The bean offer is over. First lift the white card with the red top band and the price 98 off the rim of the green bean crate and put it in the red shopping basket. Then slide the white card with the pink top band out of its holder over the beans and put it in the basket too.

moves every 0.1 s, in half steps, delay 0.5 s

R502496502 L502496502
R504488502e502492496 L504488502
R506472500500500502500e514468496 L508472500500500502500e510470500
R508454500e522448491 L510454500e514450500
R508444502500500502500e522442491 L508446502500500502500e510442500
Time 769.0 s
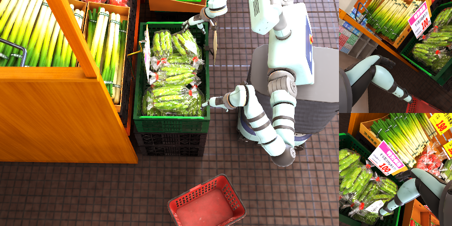C566 R520838509500600500401500516080t513490603i518589604m503590605e567792577 L539829403500600500599500484081t513510603i518411604m503410605e602824351

R504448502e520442491 L504448502e510436500
R502456502e518446489 L502456502e514436500
R500466502e514456492 L500464502e512444500
R498470502e512462492 L500468502e508450500
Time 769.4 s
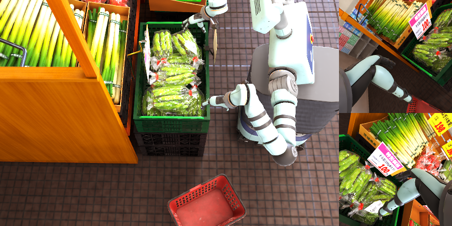C566 R521834509500600500401499516080t513490603i518589604m503590605e568788577 L539825403500600500599500484081t513510603i518411604m503410605e604821350

R498468502e512458492 L500464502e508448500
R500468502e512456490 L500466502e508444500
R500478502500500500500e510460490 L500474502500500500500e510444500
R500496502498500498500e502482492 L500492502500500498500
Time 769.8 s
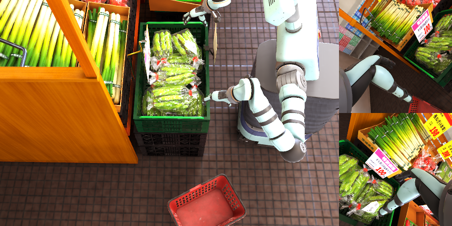C566 R522823509499600501401499516080t513490603i518589604m503590605e574774575 L540814403499600501599501484081t513510603i518411604m503410605e607807350

L498500502
hold
hold
hold
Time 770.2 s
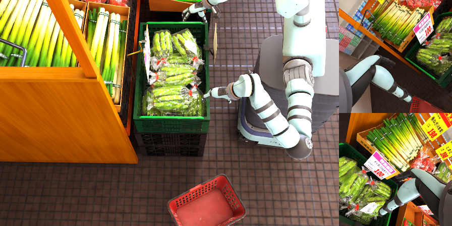C566 R521816509499600501401499516080t513490603i518589604m503590605e577764573 L539807403499600501599501484081t513510603i518411604m503410605e609796350

hold
R504494502 Le488512500
Le480524500
Le476526503
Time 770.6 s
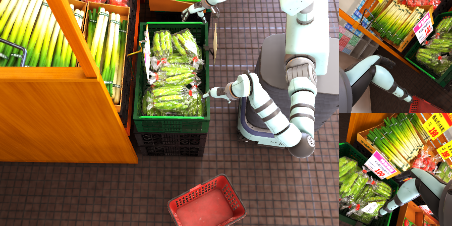C566 R520817509500600500401501516080t513490603i518589604m503590605e578762572 L538808403501600500599500484081t513510603i518411604m503410605e610792350

Le474530503
Le470534503
Le470536507
Le466538509
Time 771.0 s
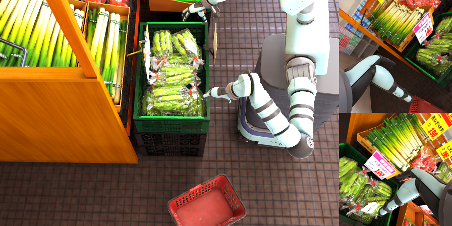C566 R520816509500600500401500516080t513490603i518589604m503590605e578761572 L539807403500600501599500484081t513510603i518411604m503410605e609794350

R504496506 L502500506t500497501i500503501m500503500e466536511
R509494524500502500500 L499510526506500498500t500492501i500509501m500509500e474520509
R515492546500504500500 L499520548512498498500t500488501i500511501m500512500e480510506
R520492570500508500500 L498534568518498498500t500488500i500512500m500512500
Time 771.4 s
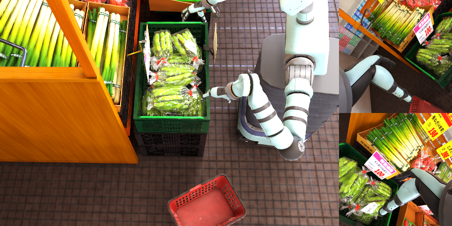C566 R520817509500600500401500516080t513490603i518589604m503590605e578761572 L539807403500600501599500484081t513510603i518411604m503410605e602803351

R522488584500510500500 L492542582522498496500t500489500i500511500m500512500
R522490588500510500500 L490546586524498495500t500489500i500511500m500512500e466514515
R522490582502508500500 L490546584524498495500t500487500i500511500m500512500e460526519
R517490564502506500500 L492546584526498495500t500488500i500511500m500512500e455536527
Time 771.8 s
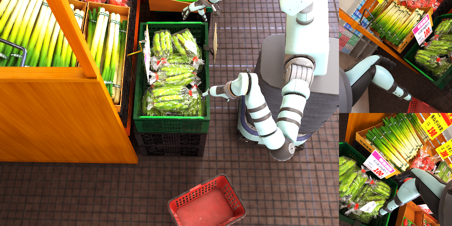C566 R522816514500600500402500517080t513490603i518589604m503590605e581761577 L538811408501600505599499484072t513503605i518419606m503418605e596808353

R513492544500506500500 L492548586526498495500t500499500i500501500m500501500e453552531
R507496524 L492548586526498495500t501490498i500507499m500503499e453566537
L496548586526498497500t500499500i500504500m500503500e457576545
L500548586526498497500t500496500m500505500e465584551
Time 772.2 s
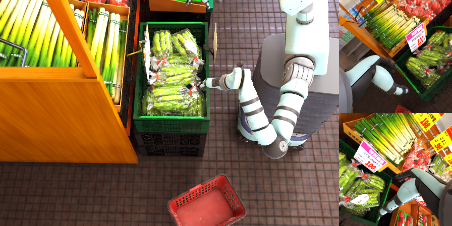C566 R526815533500600500403500524080t513490603i518589604m503590605e591761589 L536821427505598521599498486045t513490605i518432606m504432605e589811356

L502548586526496497500t500495499i500504499m500502499e475588559
L508548586526496497500t501480495i500513496m500506498e485592562
L514548586524496499500t500497500i500502500m500501500e495594566
L520548586524496499500t500492498i500505499m500504500
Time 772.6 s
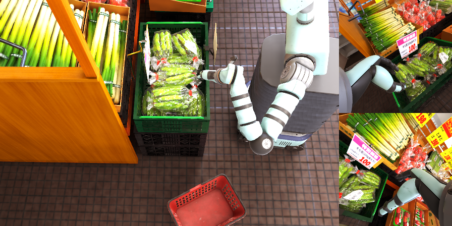C566 R527814539500600500404500527080t513490603i518589604m503590605e595762593 L534833447508592539599497487030t513481604i518440605m504438605e579823363

L526548583524494499500t499510502i500492502m500498501
R504496500 L534546581524494499500
L540544579522494502500
L548542577522492504500t500504501
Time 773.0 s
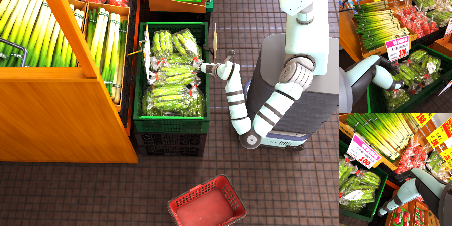C566 R527814539500600500404500527080t513490603i518589604m503590605e595762593 L535844467509582556599497489012t514470602i518449603m504443604e576842377

R502498500 L550540571520492504500
L543530555516494502500
L533520537510496502500
L516508518506498502500
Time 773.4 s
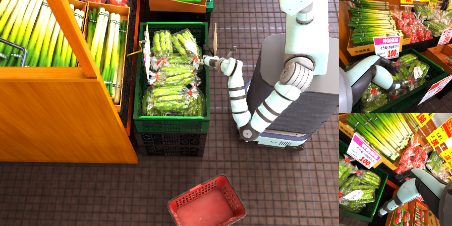C566 R528814539500600500404500527080t513490603i518589604m503590605e595762593 L541853483507573568600498492023t513478604i518442605m504442605e580856388

hold
hold
hold
L502498498
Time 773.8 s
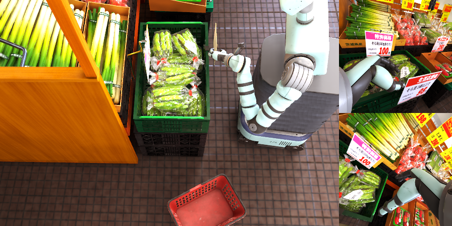C566 R528814539500600500404500527080t513490603i518589604m503590605e595762593 L551861499502562578600500497027t513480604i518441605m504441605e595872403

hold
R504494498
R504492498
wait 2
R502498500
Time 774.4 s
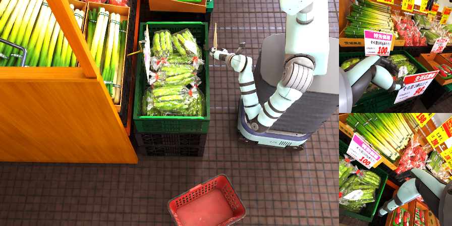C566 R528814539500600500404500527080t513490603i518589604m503590605e595762593 L551862499502562579600501497027t513480604i518441605m504441605e596872403

L502498502t500497500i500503500m500502500
L500508514t500494500i500505500m500504500
L501518528
L501522534t500495500i500505500m500504500
L499524536t500499500i500501500m500499500
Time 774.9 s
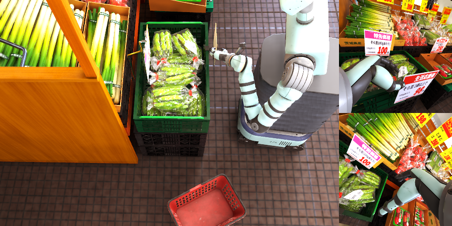C566 R528814539500600500404500527080t513490603i518589604m503590605e595762593 L551862499502562579600501497027t513480604i518441605m504441605e596872402

L499522534t501492498i500506499m500502500
L501520530500498498500t500499500i500501500
L500510516t500495499i500504499m500502500
Lt501488496i499508497m500504498
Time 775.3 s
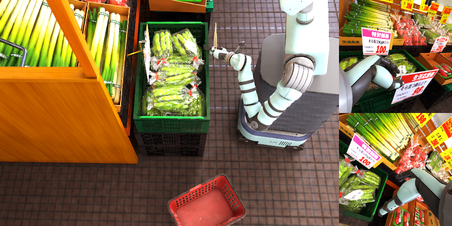C566 R528814539500600500404500527080t513490603i518589604m503590605e595762593 L551866505502562579600501497017t513475604i518446605m504445605e597874407

Lt500501500i500501500m500500501
Lt500502501i500499501m500501501
Lt499507502i501495502m500503501
L502498500m500505500
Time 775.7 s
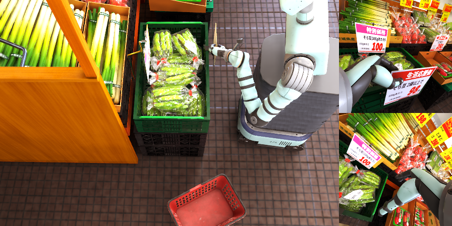C566 R528814539500600500404500527080t513490603i518589604m503590605e595762593 L550870511502562579600500498011t513471604i518449605m504447605e597875412

Lm500505500
Li500499500m500505500
Lm500505500
Lm500505500
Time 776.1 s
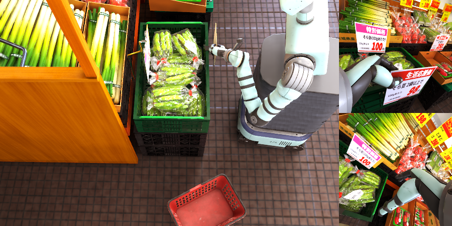C566 R528814539500600500404500527080t513490603i518589604m503590605e595762593 L550870511502562579600500498008t513470604i518451605m504448605e597875412

Lt501488497i499508498m500504498
Lt503476490i499516494m500507495
Lt504469484i499521490m501510493
Lt504476486
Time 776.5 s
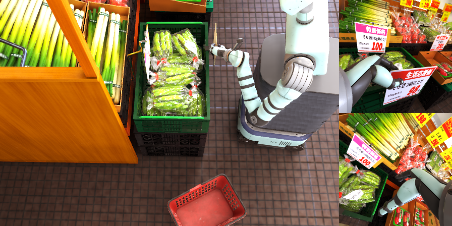C566 R528814539500600500404500527080t513490603i518589604m503590605e595762593 L551870511502562579600500498009t513472604i518449605m504454606e597875412

Lt504476487i499516492m501512494
hold
Lt503476486
Lm501512493
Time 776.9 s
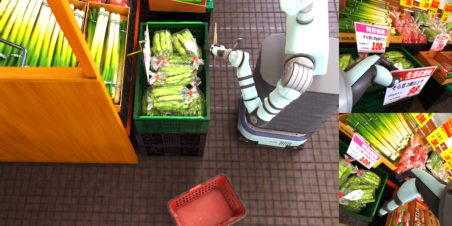C566 R528814539500600500404500527080t513490603i518589604m503590605e595762593 L550871511502562579600500498000t513464602i517456603m503455605e597875412

hold
hold
hold
L502482498e486494502
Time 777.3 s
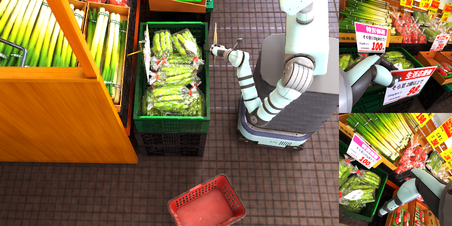C566 R528814539500600500404500527080t513490603i518589604m503590605e595762593 L550870511501562579600500498000t513463602i517456604m503456605e597875412

L502466500
L504450500
L506454500
L504456500
L504462500
L502476498
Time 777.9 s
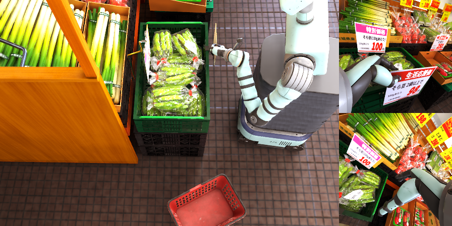C566 R528814539500600500404500527080t513490603i518589604m503590605e595762593 L550869511502562579600500498000t512463602i518456604m501456605e596874413

L502490498
hold
Li499517490m503510494
hold
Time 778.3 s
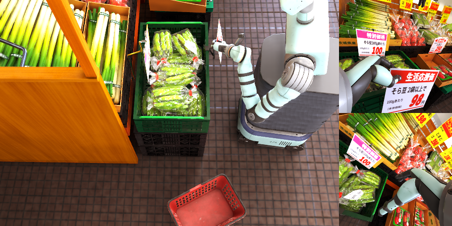C566 R528814539500600500404500527080t513490603i518589604m503590605e595762593 L551859511502562579600500498000t513463602i518455604m502457604e594874418

hold
L502496500
L502494498
Le490496494
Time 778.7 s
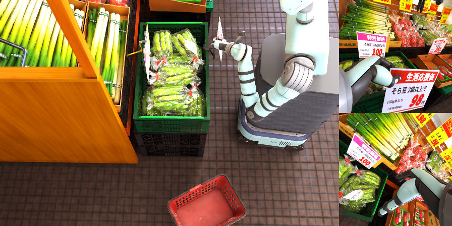C566 R528814539500600500404500527080t513490603i518589604m503590605e595762593 L551857511502562579600500498000t513463602i518455604m502457604e594874419

hold
hold
L510514482498502496500
L519534462496504488500
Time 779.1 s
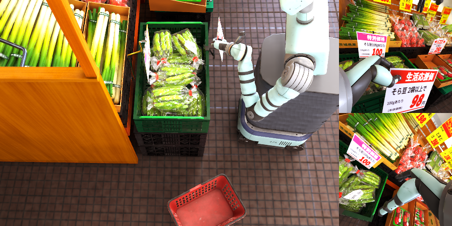C566 R528814539500600500404500527080t513490603i518589604m503590605e595762593 L551857511502562579600500498000t513463602i517455604m501457604e594874419

L525548441494506484500t502477486
L526558429490504482500
L526562423490502480500
L524560421490500482500e534480415
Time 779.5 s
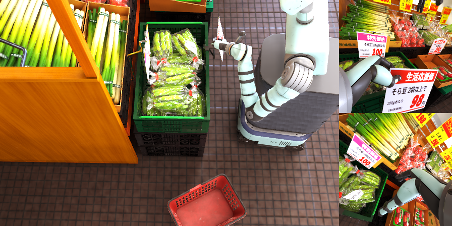C566 R528814539500600500404500527080t513490603i518589604m503590605e595762593 L552858511502562579600499498000t513463602i517455604m501457604e594874416

L522556419488498484500e534474419
L520554418486496486500e538470425
L518554416486494488500e540466429
L518552414486494490500
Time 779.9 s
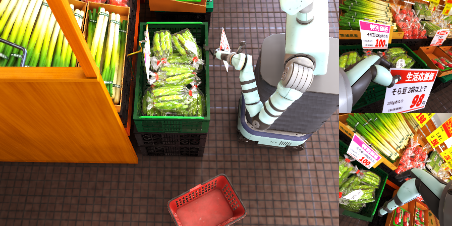C566 R528814539500600500404500527080t513490603i518589604m503590605e595762593 L557870497512565575599487495000t513463602i517455604m501457604e602873400

L514548414486492490500
L512546412484490492500t501478487i500518490
L510546410484488494500
L508544410484486494500
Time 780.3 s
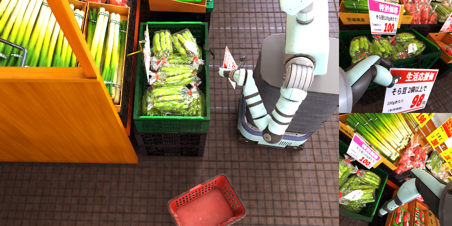C566 R528814539500600500404500527080t513490603i518589604m503590605e595762593 L562883479519570569597475499000t513463602i517455604m501457604e612866382

L506540408482486496500
L506538408482486498500
L504536408482484498500e527462473
L500536406480482498500e524468479
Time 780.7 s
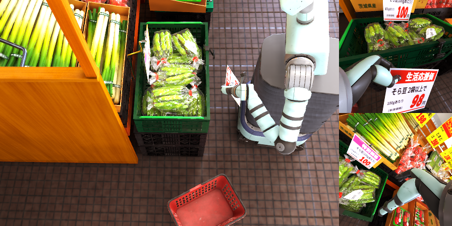C566 R528814539500600500404500527080t513490603i518589604m503590605e595762593 L565895458519576562595469509000t513463602i517455604m501457604e621857370

L498534406480482500500e526474485
L498532406480482502500e526480489
L496532406480482502500e524486495
L492532406480480502500e520492500
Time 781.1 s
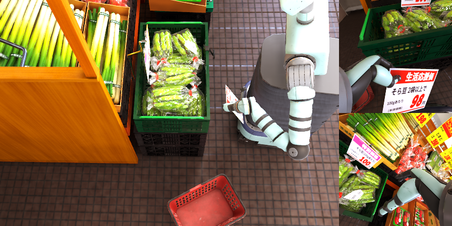C566 R528814539500600500404500527080t513490603i518589604m503590605e595762593 L565903440515582555592468521000t512463602i516455604m501457604e628850364

L490528406480480504500e516496502
L490528406478480504500e514504504
L488530406478478504500e510510508
L486530406480478504500
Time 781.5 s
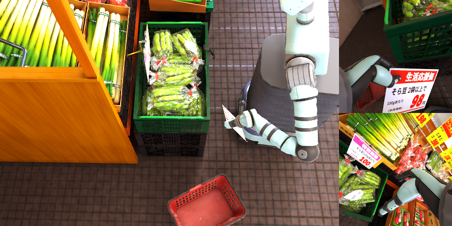C566 R528814539500600500404500527080t513490603i518589604m503590605e595762593 L565913416508590543588473540000t512463602i516455604m501457604e635842359

L486528406480480506500
L484528406478480506500
L482530408478478506500e490528516
L480532410480480506500
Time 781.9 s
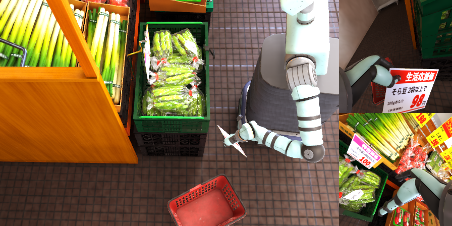C566 R528814539500600500404500527080t513490603i518589604m503590605e595762593 L562920394500596530581482556000t512463602i516455604m501457604e639841359

L478536410480480506500
L476538413480480506500
L476542417482480504500
L476550421482480504500e447546533
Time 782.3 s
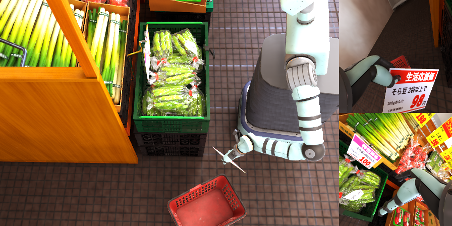C566 R528814539500600500404500527080t513490603i518589604m503590605e595762593 L558927372493599514571495570000t512463602i516455604m501457604e639845362

L476562431482482506500t500478487i500519489e435552543
L479570444482484506500e423556556
L487564468486486504500e425548558
L494550492490490502500e437536551
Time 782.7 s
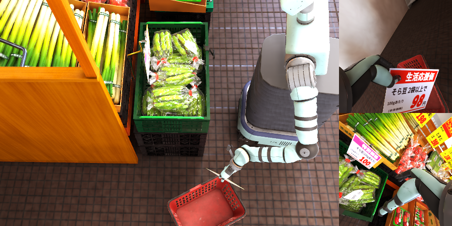C566 R528814539500600500404500527080t513490603i518589604m503590605e595762593 L554935353488599501562507578000t512463602i516455604m501457604e635851365

L496528504
hold
hold
hold
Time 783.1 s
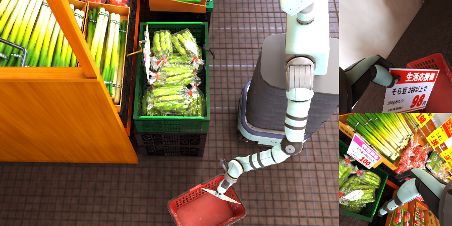C566 R528814538500600500404500527080t513490603i518589604m503590605e595762593 L549951335485598485549520585000t512463602i517455604m501457604e618863377

hold
hold
L500496504
hold
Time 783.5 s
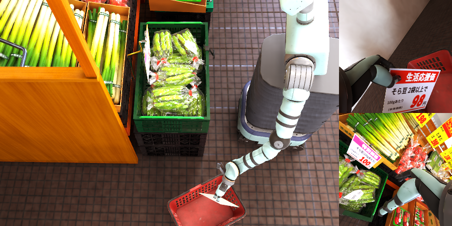C566 R528814539500600500404500527080t513490603i518589604m503590605e595762593 L548956335485597482546523586000t512463602i517456604m501457604e614866381

hold
hold
R502502502 L502500500e498510506
R500518502500500498500e488530504 L504514500e504530514
R498536502e480554508 L504532502e510554520
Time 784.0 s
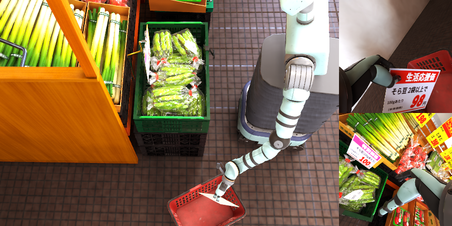C566 R528814539500600500404500527080t513490603i518589604m503590605e595762593 L548956335485597482546523586000t512463602i517456604m501457604e614866381

R496550502500500498500e476566511 L504546500500500498500e508566522
R498556502e476570513 L504552500e501570526
R502544502e480564512 L502544500e503564522
R504534500e482558510 L502534500e508558516
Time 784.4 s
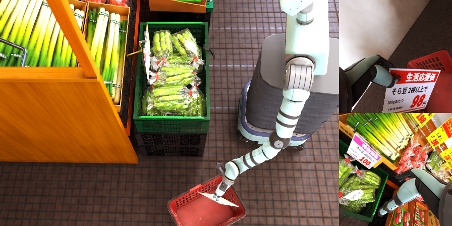C566 R528816539501600500404500527080t513490603i518589604m503590605e594764593 L548958335485597482546523586000t512463602i517456604m501457604e614868382

R504532500e482556508 L500532500e508558516
R504534500e482558508 L500532500e506560518
R504532500e482558508 L500532502e507560522
R504526502e482556509 L498530502e505560524
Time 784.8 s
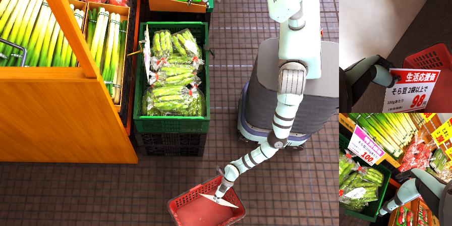C566 R527828539502600500404502527080t513490603i518589604m503590605e589779596 L549970335487597482546522586000t512463602i517456604m501457604e616883387

R506518502500500502500e484554508 L496520500498500502500t501478488i499520489m503511494e507560524
R506504500e488540504 L494506500498500504500e507550526
R506494500e492518500 L496496502e501528522
R506492500 Li499519489m501510495
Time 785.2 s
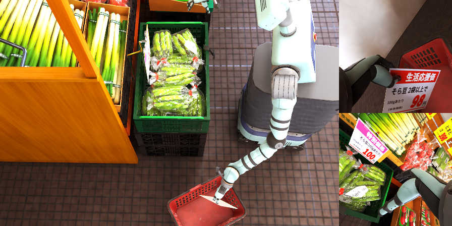C566 R527836539501600500404501527080t513490603i518589604m503590605e586792598 L549978335486597482546522586000t512463602i517456604m501457604e618896391

hold
R502502500500500500500 L502500500
Lt501477487m503512493
Le490508514
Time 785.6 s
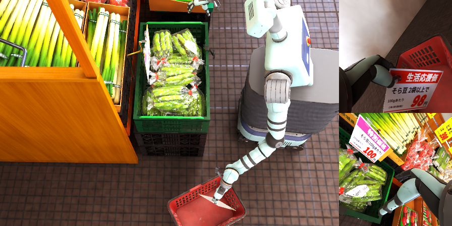C566 R527839539500600500404500527080t513490603i518589604m503590605e584800600 L548981335485597482546523586000t512463602i517456604m503456605e620906396

Le479518539
Le470522555
Le464520555
Le460518551
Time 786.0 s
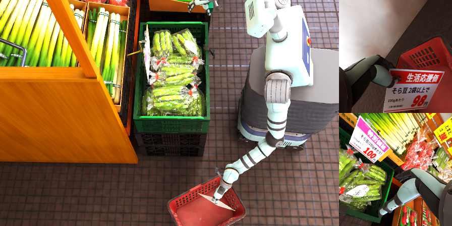C566 R528838539500600500404500527080t513490603i518589604m503590605e584800600 L548981335485597481546524586000t512463602i517456604m501457605e620906396

Le456514548
Le453510542
Le451506538
L502498500e451502532
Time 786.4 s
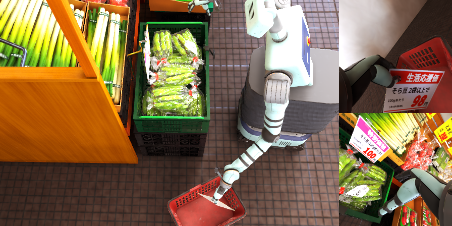C566 R528838539500600500404500527080t513490603i518589604m503590605e584800600 L548981335484597482546524586000t512463602i517456604m502457605e615910406

L502514500500498498500e458498513
L502532498e466496491
L502546498498496500500e467494475
L502556498e465490463
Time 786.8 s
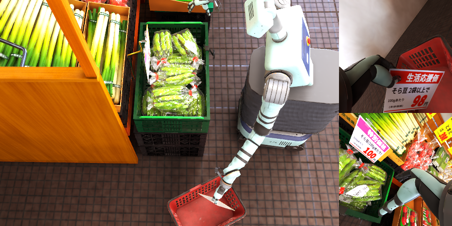C566 R528839539500600500404500527080t513490603i518589604m503590605e584800600 L548981335484597482546524586000t512463602i517456604m502457605e608912413

L502552498500498500500
L502544500
L500536500502502500500
L504526500t501480490i499516491
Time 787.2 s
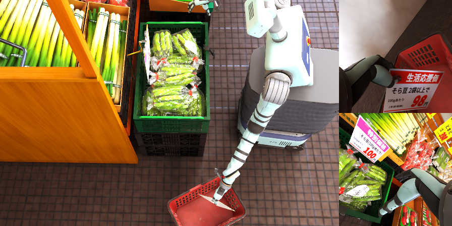C566 R528839539500600500404500527080t513490603i518589604m503590605e584800600 L548988335485597481544524587000t512463602i517456604m502457605e599911415

L506512502t500491497i500507497m501504498
Lt500501500i500499500m500499500
L502496502502500500500
Lt500501500i500498500m500498500
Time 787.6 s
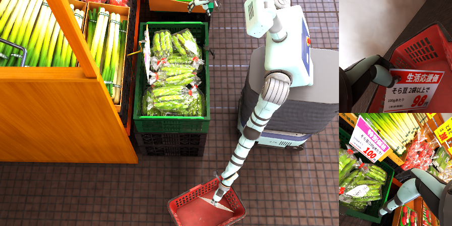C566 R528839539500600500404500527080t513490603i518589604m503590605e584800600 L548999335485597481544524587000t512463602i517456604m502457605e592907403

Lt500502500i500498500m500498500
Lt500504500i500496500m499496500
hold
Lt500503500m500495499
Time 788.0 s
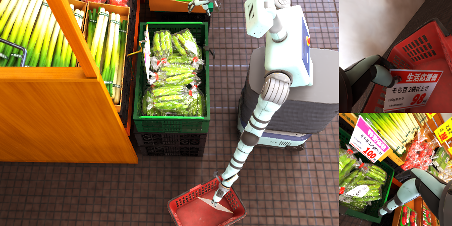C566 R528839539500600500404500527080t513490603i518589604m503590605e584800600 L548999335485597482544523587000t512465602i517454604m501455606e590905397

Lt500503502i500499501m501496500
Lt500503502i500498501
Lt501503501m502498500
hold
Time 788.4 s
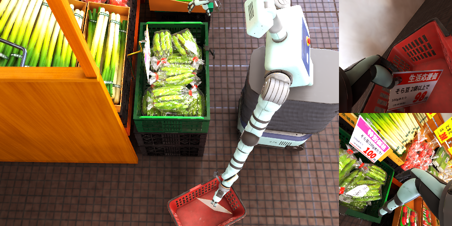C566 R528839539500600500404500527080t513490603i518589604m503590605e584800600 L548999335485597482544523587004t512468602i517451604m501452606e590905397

Lt501502500i500499500
hold
hold
hold
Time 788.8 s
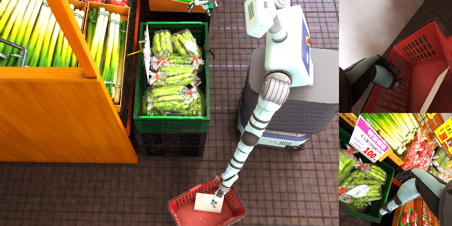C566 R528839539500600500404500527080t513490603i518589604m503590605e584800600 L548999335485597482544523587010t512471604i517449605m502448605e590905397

L502494500
hold
hold
L504476500t500503500i500497500m500498500
